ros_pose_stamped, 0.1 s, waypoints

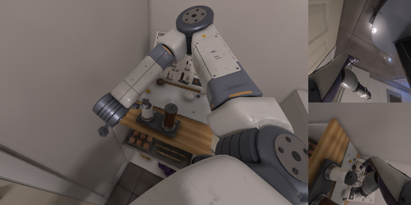R 452 -229 1018, -2 -76 -64, 100 -2 0, 45, tips 15 6 125, 15 87 125, 6 44 74, -10 40 66, -22 39 59. L 118 216 583, -98 2 -21, -19 -46 87, 96, tips 15 12 123, 21 -106 124, 4 -106 125, -13 -107 122, -28 -104 102. Base. Head -37 47. Camera 114 -48 1413, 55 -41 -73, -60 -80 0
right_pose: {position: {x: 0.4521, y: -0.2286, z: 1.0183}, orientation: {x: 0.648, y: 0.634, z: -0.303, w: 0.294}}
right_gripper: {position: 0.0446}
right_thumb: {thumb_x: 0.0153, thumb_y: 0.0058, thumb_z: 0.1245}
right_index: {index_x: 0.0148, index_y: 0.0871, index_z: 0.1252}
right_middle: {middle_x: 0.0060, middle_y: 0.0438, middle_z: 0.0740}
right_ring: {ring_x: -0.0101, ring_y: 0.0401, ring_z: 0.0657}
right_little: {little_x: -0.0216, little_y: 0.0393, little_z: 0.0594}
left_pose: {position: {x: 0.1175, y: 0.2158, z: 0.5827}, orientation: {x: 0.659, y: -0.412, z: -0.542, w: 0.320}}
left_gripper: {position: 0.0960}
left_thumb: {thumb_x: 0.0150, thumb_y: 0.0120, thumb_z: 0.1231}
left_index: {index_x: 0.0211, index_y: -0.1056, index_z: 0.1242}
left_middle: {middle_x: 0.0040, middle_y: -0.1062, middle_z: 0.1253}
left_ring: {ring_x: -0.0126, ring_y: -0.1069, ring_z: 0.1215}
left_little: {little_x: -0.0282, little_y: -0.1044, little_z: 0.1022}
base: {forward: 0.0000, left: 0.0000, turn_left: 0.000}
head: {pan: -0.645, tilt: 0.820}

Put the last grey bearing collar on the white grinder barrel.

right_pose: {position: {x: 0.4512, y: -0.2458, z: 0.9921}, orientation: {x: 0.643, y: 0.641, z: -0.302, w: 0.291}}
right_gripper: {position: 0.0443}
right_thumb: {thumb_x: 0.0144, thumb_y: 0.0058, thumb_z: 0.1242}
right_index: {index_x: 0.0146, index_y: 0.0872, index_z: 0.1250}
right_middle: {middle_x: 0.0060, middle_y: 0.0438, middle_z: 0.0741}
right_ring: {ring_x: -0.0101, ring_y: 0.0401, ring_z: 0.0658}
right_little: {little_x: -0.0214, little_y: 0.0393, little_z: 0.0595}
left_pose: {position: {x: 0.1176, y: 0.2159, z: 0.5830}, orientation: {x: 0.659, y: -0.412, z: -0.542, w: 0.320}}
base: {forward: -0.0001, left: -0.0001, turn_left: 0.000}
head: {pan: -0.651, tilt: 0.822}
